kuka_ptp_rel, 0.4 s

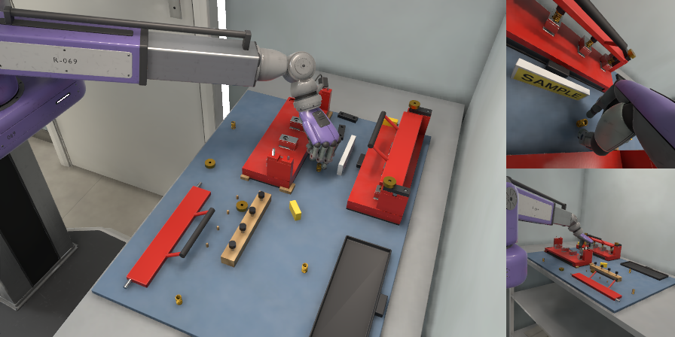R joints -36 80 216 -38 -70 66, 702 343 43, -6 -14 -99, 92 -39 0, 7, tips 15 29 122, 15 66 123, 6 36 87, -8 31 78, -19 32 71. Torso joints 668. Base. Camera 941 -473 820, -33 64 -69, 89 46 0

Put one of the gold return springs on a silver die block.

PTP_REL {A1 -0.01, A2 -0.61, A3 0.8, A4 -0.14, A5 0.47, A6 0.41}
GRIP(7.2)
